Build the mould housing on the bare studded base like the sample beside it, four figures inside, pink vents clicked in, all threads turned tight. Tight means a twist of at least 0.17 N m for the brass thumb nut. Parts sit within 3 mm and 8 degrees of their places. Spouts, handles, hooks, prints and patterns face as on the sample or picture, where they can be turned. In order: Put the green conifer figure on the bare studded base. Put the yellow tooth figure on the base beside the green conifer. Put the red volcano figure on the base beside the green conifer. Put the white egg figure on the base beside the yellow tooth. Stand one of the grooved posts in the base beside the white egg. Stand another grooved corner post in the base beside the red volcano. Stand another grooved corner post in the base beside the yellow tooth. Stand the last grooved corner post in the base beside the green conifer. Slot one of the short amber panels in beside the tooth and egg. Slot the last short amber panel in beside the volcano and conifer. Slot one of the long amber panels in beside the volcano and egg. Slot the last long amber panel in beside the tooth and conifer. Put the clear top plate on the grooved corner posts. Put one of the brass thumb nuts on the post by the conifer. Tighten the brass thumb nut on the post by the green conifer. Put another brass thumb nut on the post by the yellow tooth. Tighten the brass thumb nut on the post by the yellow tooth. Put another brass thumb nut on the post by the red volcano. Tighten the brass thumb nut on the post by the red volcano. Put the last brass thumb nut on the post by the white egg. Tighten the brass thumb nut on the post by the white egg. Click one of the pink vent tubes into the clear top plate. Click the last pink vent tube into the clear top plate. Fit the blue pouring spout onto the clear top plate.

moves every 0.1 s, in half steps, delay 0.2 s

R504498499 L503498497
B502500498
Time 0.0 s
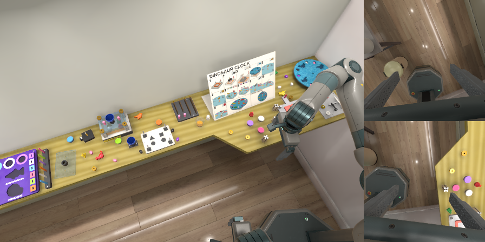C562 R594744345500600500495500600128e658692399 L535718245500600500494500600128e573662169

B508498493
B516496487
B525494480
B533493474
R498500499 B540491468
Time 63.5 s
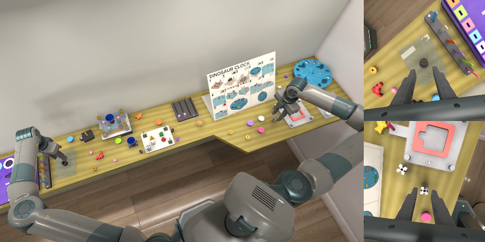C562 R620785401500600500541500409034e679707341 L337781344500600500402500518042e371698267

hold
hold
hold
hold
R500498500500498500466
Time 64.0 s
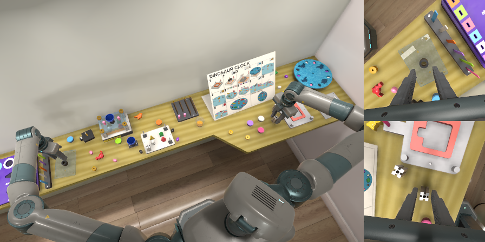C562 R620791401500600500541500409034e678707341 L337781344500600500402500518042e371698267

hold
hold
hold
R499494498
R501488498
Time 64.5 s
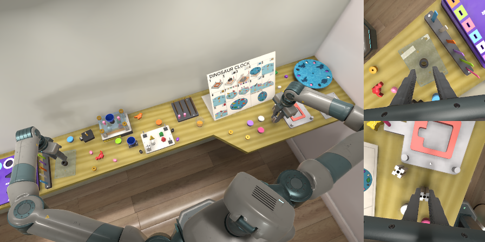C562 R620791401500600500541500409019e678707341 L337781344500600500402500518042e371698267

R501470498
R497448497
R472424492
R443410484500502500500
R408420478
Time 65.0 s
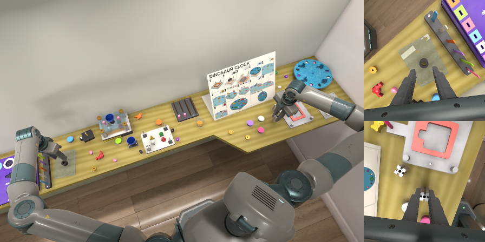C562 R620786401500600500541500409019e679707341 L337781344500600500402500518042e371698267

R382438471e455490570 Le502502508
R365462468500502500500
R358476466
R355486465500504500500
R353490464
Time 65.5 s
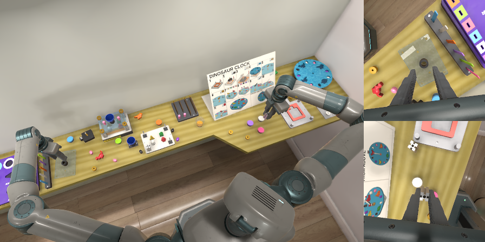C562 R598773397500600500540500408019e671705353 L336781344500600500402500518042e372698267

R353492464e398494598
R353492464e390490599
R353492464499502502500
R353490466
R353490466501502502500
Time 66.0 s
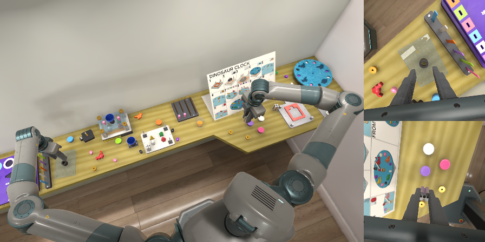C562 R569772391501600500539500408019e652704372 L336781344500600500402500518042e371698267

R353492466500502500500
R353492464e355494574
R353492464500502500500e350492565
R353492466501502502500e345490554
R353492466501504502500
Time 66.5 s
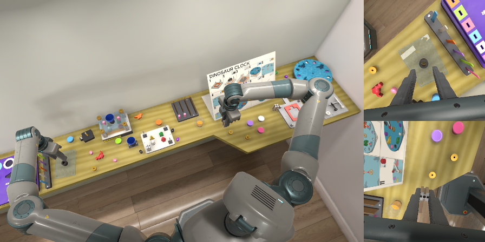C562 R544771385501600500538499407019e631703385 L336781344500600500402500518042e371698267

R353492466
R353490466
R353492466501502502500
R353492466501502502500
R355492465
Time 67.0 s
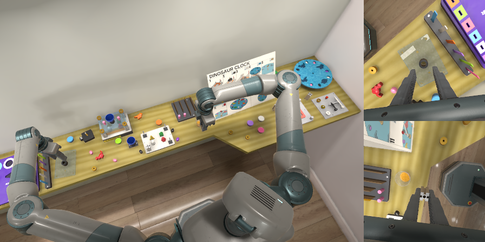C562 R515769379501600500536499407019e602702394 L336781344500600500402500518042e371698267

R355492465501502502500e346494491
R355492465e350492483
R362494467501502502500
R389506473
R425520481
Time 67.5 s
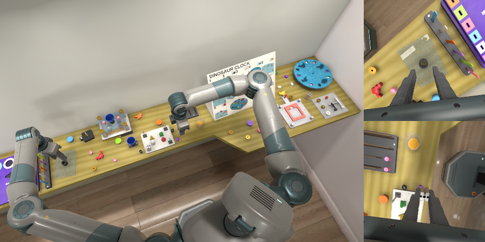C562 R484768372501600499534499406019e566700393 L336781344500600500402500518042e371698267

R461522489
hold
R497506497501502502500
hold
hold
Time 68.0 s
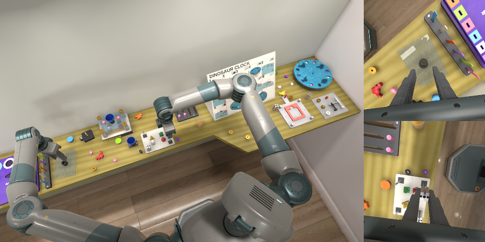C562 R474771370500600500534500406019e557702391 L336781344500600500402500518042e371698267

hold
R502500499
R502502499
R502506499
R502508499
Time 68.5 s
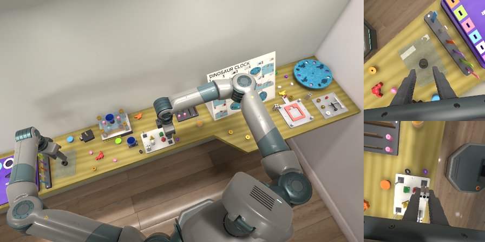C562 R474772370500600500533500406019e557702391 L336781344500600500402500518042e371698267

R502512499
R502512499
hold
hold
hold
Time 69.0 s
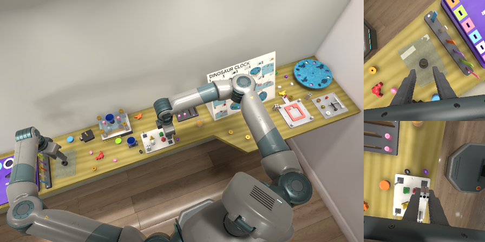C562 R474773370500600500533500406019e556703391 L336781344500600500402500518042e371698267

R502506499500498500500
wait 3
R504500499
R504494501
hold
R504496501
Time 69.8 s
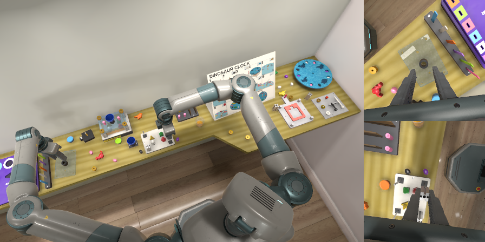C562 R474773370500600500534500406019e556703391 L336781344500600500402500518042e371698267

R504500499
R503506497
hold
hold
R502502499
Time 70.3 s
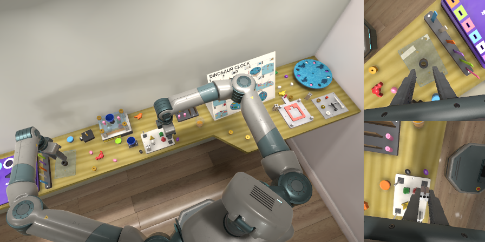C562 R474773370500600500534500406019e557703391 L336781344500600500402500518042e371698267

hold
hold
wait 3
R504498499
R506498498
hold
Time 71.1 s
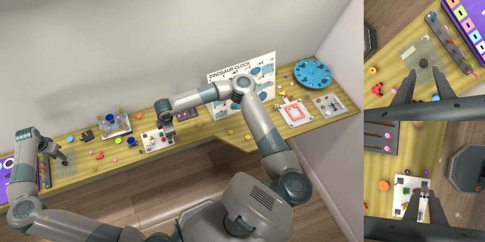C562 R474774370500600500534500406019e557704391 L336781344500600500402500518042e371698267

hold
hold
hold
R502516499
R502536499
R501556498
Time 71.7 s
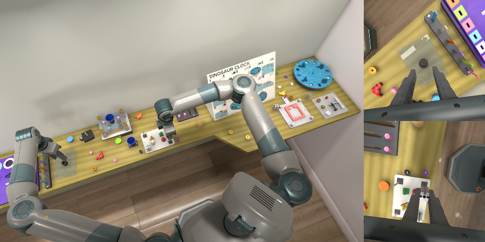C562 R474774370500600500534500406019e557704391 L336781344500600500402500518042e371698267

R501566498
R501558498
R501544498
R502528499
R504520499
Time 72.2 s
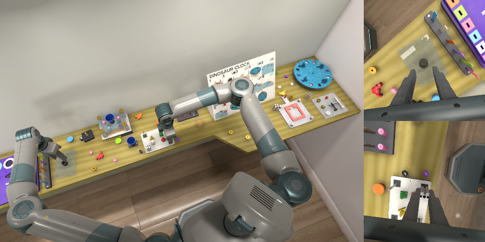C562 R474785370500600500534500406019e557711391 L336781344500600500402500518042e371698267

R504516499
R504514499
R502510499
hold
hold
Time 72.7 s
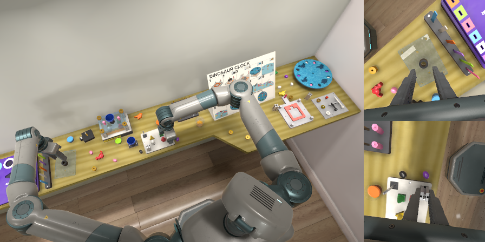C562 R474788370500600500534500406019e557713391 L336781344500600500402500518042e371698267

hold
R502500499
R502494499
hold
R502494499
R502500499
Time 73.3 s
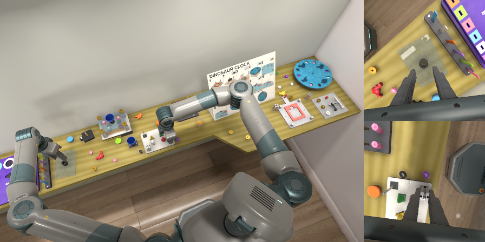C562 R474788370500600500534500406019e557713391 L336781344500600500402500518042e371698267

R502506499
R502508499
hold
hold
hold
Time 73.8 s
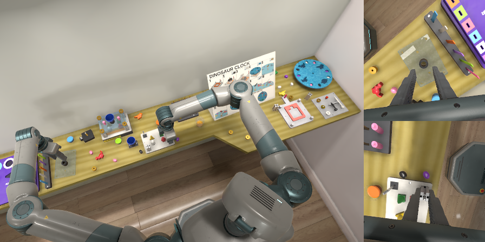C562 R474789370500600500534500406019e556713391 L336781344500600500402500518042e371698267

R502498499501500502515
hold
R502496499
R504492499
R504474499
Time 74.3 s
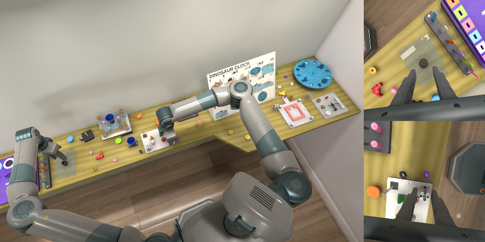C562 R474789371500600500534500406034e557713391 L336781344500600500402500518042e371698267

R508452500
R528432508500502500500
R557426516500504500500
R593442530499506498500
R621466540500508500500
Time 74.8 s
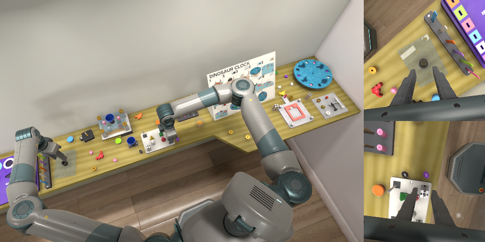C562 R476782371499600500534500406034e558710391 L336781344500600500402500518042e371698267

R640486547499510498500
R649494548500510500500e646492512
R651498548499510498500
R651498548499510498500
R651500548499510498500
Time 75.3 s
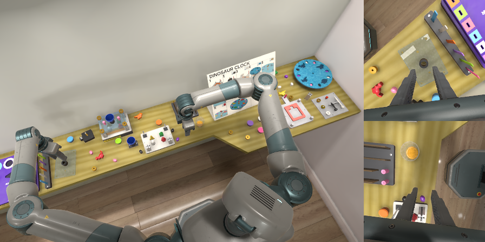C562 R502777380499600501528501404034e586705395 L336781344500600500402500518042e371698267

R651498548500510500500
R651500548500508500500
R651498548500508500500e643500462
R651500548499508498500e641496456
R651498548499510498500e635496448
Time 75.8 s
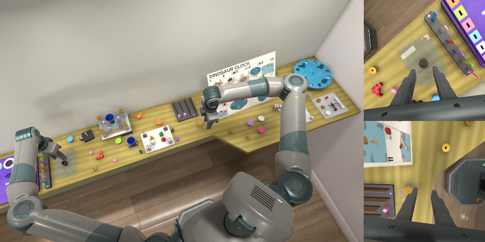C562 R530777389499600501522501402034e616706391 L336781344500600500402500518042e371698267

R651500548499510498500e630500441
R649498550500510500500e625500436
R649498550500510500500e617500432
R649498550500510500500e609500431
R651500548499510498500e600500430
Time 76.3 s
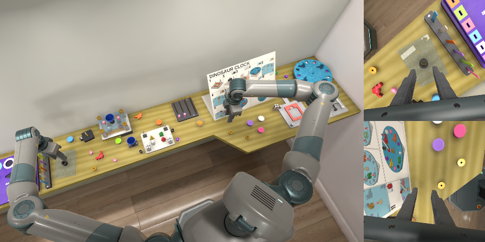C562 R558777399499600500516500401034e642705379 L336781344500600500402500518042e371698267

R649500548499510498500
R649500548499510498500
R649498550502510499500
R651498550502510499500
R651498548502508499500
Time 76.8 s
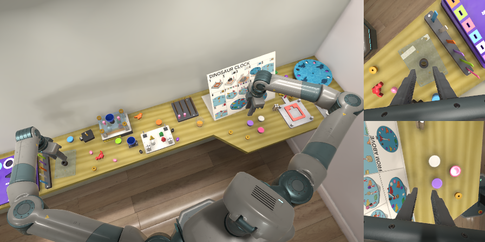C562 R587777409500600499509499400034e660705365 L336781344500600500402500518042e371698267

R649498548499508498500
R644498546499508498500
R623498540501508498500
R597500531502506499500
R562500519502504499500
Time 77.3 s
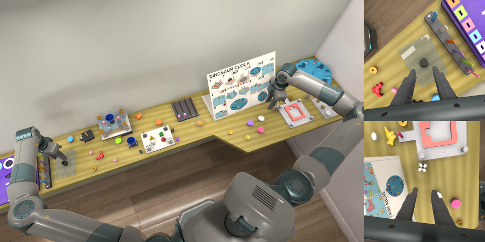C562 R614777418500600499504499400034e670706353 L337781344500600500402500518042e371698267

hold
hold
hold
hold
hold
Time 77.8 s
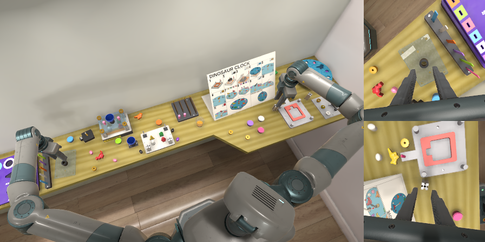C562 R622777421500600500502500400034e672706351 L337781344500600500402500518042e372698267

L501498498
R499496498
R497496497
hold
hold
R499498498
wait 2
R510516499
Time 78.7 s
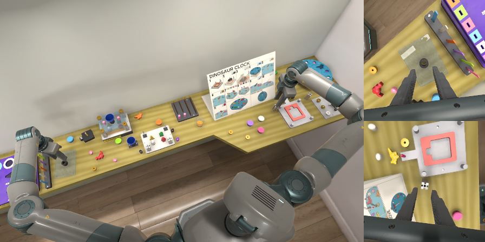C562 R622777420500600500502500400034e672706351 L337781344500600500402500518042e371698267

R516536499500502500500
R518558499
R512568498
R508562498
R503548497
R501528498
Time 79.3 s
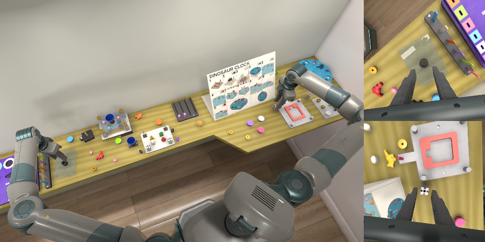C562 R624785421500600500501500400034e672708351 L337781344500600500402500518042e371698267

hold
hold
hold
hold
R500498500500500500466
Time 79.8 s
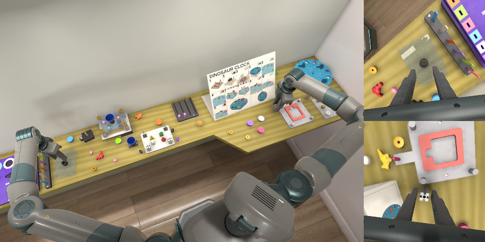C562 R624791421500600500501500400034e672709351 L337781344500600500402500518042e371698267

hold
hold
R499498498
R499496496
R499488496
R501468496e501488502
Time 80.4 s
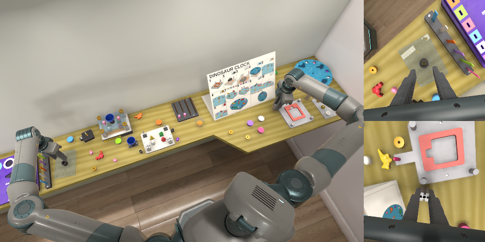C562 R624791421500600500501500400019e672709351 L337781344500600500402500518042e371698267

R495444497500498500500
R470422492500490500500
R439410485500482500500
R403420476500472500500
R377440469500464500500
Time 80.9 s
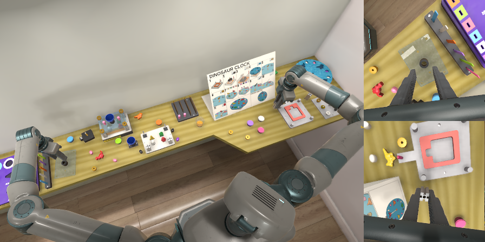C562 R621781420500600500505500400019e672706351 L337781344500600500402500518042e371698267

R360464466500458500500e446490563 Le502502508
R353480464500456500500e434490572
R349488465500456500500
R348490463498456501500
R348492461498456501500
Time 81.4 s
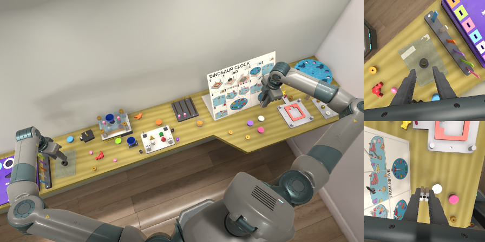C562 R598773415500600500528500404019e665705359 L337781344500600500402500518042e372698267

R348492461498454501500
R348492463501454502500e400494575
R348492463501454502500e391492575
R348492463501456502500e384492571 Le501504510
R348492463500456500500e375496570
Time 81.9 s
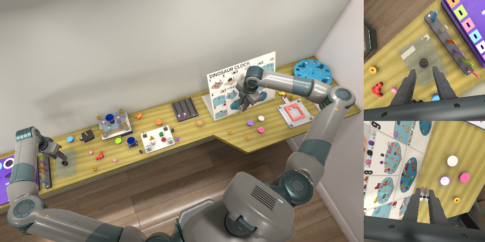C562 R566772408500600500557500418019e645703377 L336781344500600500402500518042e372698267

R348496463500456500500e369498563 Le502508506
R349492465500454500500e361494558
R348494463501454502500 Le502510506
R350492462501454502500
R350490462499456502500
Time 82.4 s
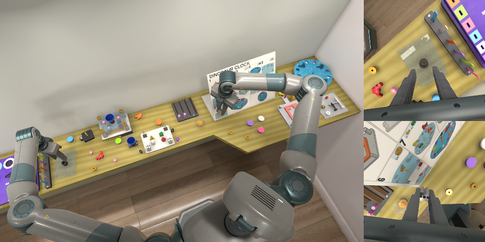C562 R536771402501600500579499439019e620702389 L336781344500600500402500518042e371699267

R350494462499456502500
R349494465501456502500
R349492465501454502500
R349492465501454502500
R350492462501454502500
